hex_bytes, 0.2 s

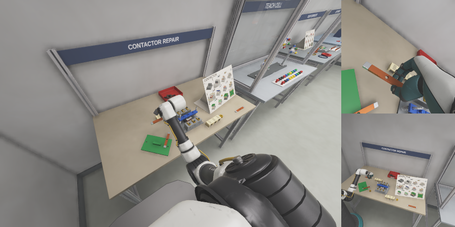R -46 554 500, -4 100 1, -52 -3 86, 11, tips 16 34 124, 23 60 125, 7 59 124, -10 42 56, -22 42 51. Base. Head -32 46. Camera 709, 0 72 69, 100 0 0

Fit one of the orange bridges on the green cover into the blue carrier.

73D7DD7F97DD8149AEFFF7F08008008008008007F3804811800800800800800800800800800800800
